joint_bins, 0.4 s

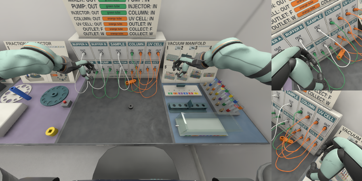R joints 62 81 -44 122 95 -66 76, 481 -198 1083, -1 35 -94, 99 16 5, 10, tips 15 23 90, 15 55 91, 6 37 62. L joints 79 92 -68 128 89 -54 85, 462 210 1082, 1 -37 -93, -100 4 -3, 14, tips 14 -21 90, 14 -58 92, 6 -37 62. Torso joints 270. Base. Head 0 46. Camera 123 0 1391, 62 0 -78, 0 -100 0

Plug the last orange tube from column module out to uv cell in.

140 114 124 121 118 116 93 29 128 125 131 128 132 130 128 128 129 128 128 128 128 128 128 128 44 128 128 128 128 128 128 128 128 128 128 128 128 128 128 128
